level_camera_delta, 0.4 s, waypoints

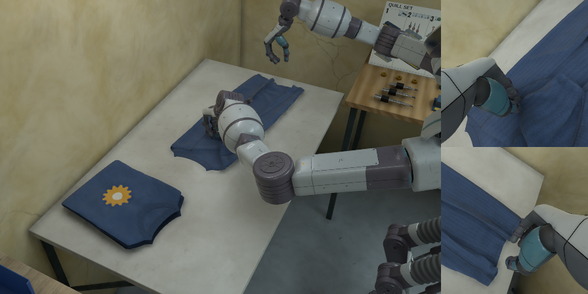R 265 1041 1796, 35 91 -23, -76 42 50, 33, tips 21 31 153, 30 85 154, 6 85 155. L -35 1155 1408, -1 100 0, 64 0 -77, 0, tips 21 -48 155, 30 -65 156, 6 -62 155. Base. Camera 1989, -1 66 75, 100 1 0

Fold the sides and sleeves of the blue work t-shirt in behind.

R500500500t500500500i500501500m500500500 L487491495t501485495i499510496m500504498 B500500500
